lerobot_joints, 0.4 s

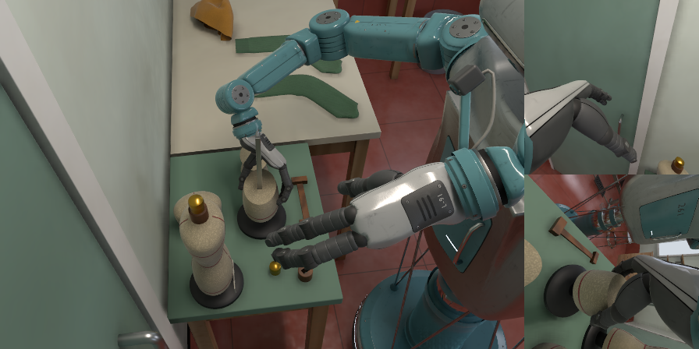R joints 76 45 -76 84 119 -78 -132, 494 -168 107, 31 43 -85, -87 49 -7, 78, tips 16 0 124, 24 92 125, 7 94 125. L joints 18 140 33 124 94 -50 122, 463 202 558, 59 -46 -67, -74 -64 -21, 96, tips 15 12 123, 21 -106 124, 4 -106 125. Torso joints 277. Base. Camera 535 466 967, -4 -62 -78, -99 12 -4
{"right_j1.pos": 76.4, "right_j2.pos": 45.3, "right_j3.pos": -76.0, "right_j4.pos": 83.6, "right_j5.pos": 118.6, "right_j6.pos": -77.7, "right_j7.pos": -132.3, "right_grip.pos": 81, "right_thumb_x.pos": 15.5, "right_thumb_y.pos": -0.1, "right_thumb_z.pos": 124.3, "right_index_x.pos": 24.3, "right_index_y.pos": 92.0, "right_index_z.pos": 125.2, "right_middle_x.pos": 6.5, "right_middle_y.pos": 93.5, "right_middle_z.pos": 125.1, "left_j1.pos": 17.9, "left_j2.pos": 140.5, "left_j3.pos": 32.8, "left_j4.pos": 124.1, "left_j5.pos": 94.0, "left_j6.pos": -49.7, "left_j7.pos": 122.4, "left_grip.pos": 100, "left_thumb_x.pos": 15.1, "left_thumb_y.pos": 11.9, "left_thumb_z.pos": 123.1, "left_index_x.pos": 21.2, "left_index_y.pos": -105.6, "left_index_z.pos": 124.3, "left_middle_x.pos": 4.1, "left_middle_y.pos": -106.2, "left_middle_z.pos": 125.3, "t1.pos": 276.9, "forward.pos": 0.0, "left.pos": 0.0, "turn_left.pos": 0.0}

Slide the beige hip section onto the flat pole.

{"right_j1.pos": 75.3, "right_j2.pos": 45.0, "right_j3.pos": -76.1, "right_j4.pos": 82.8, "right_j5.pos": 118.1, "right_j6.pos": -77.1, "right_j7.pos": -133.2, "right_grip.pos": 66, "right_thumb_x.pos": 16.6, "right_thumb_y.pos": 29.5, "right_thumb_z.pos": 122.9, "right_index_x.pos": 22.9, "right_index_y.pos": 76.9, "right_index_z.pos": 125.1, "right_middle_x.pos": 6.4, "right_middle_y.pos": 78.7, "right_middle_z.pos": 123.9, "left_j1.pos": 17.9, "left_j2.pos": 140.5, "left_j3.pos": 32.8, "left_j4.pos": 124.1, "left_j5.pos": 94.0, "left_j6.pos": -49.7, "left_j7.pos": 122.4, "left_grip.pos": 100, "left_thumb_x.pos": 15.1, "left_thumb_y.pos": 11.9, "left_thumb_z.pos": 123.1, "left_index_x.pos": 21.2, "left_index_y.pos": -105.6, "left_index_z.pos": 124.3, "left_middle_x.pos": 4.1, "left_middle_y.pos": -106.1, "left_middle_z.pos": 125.3, "t1.pos": 276.9, "forward.pos": 0.0, "left.pos": 0.3, "turn_left.pos": 0.0}
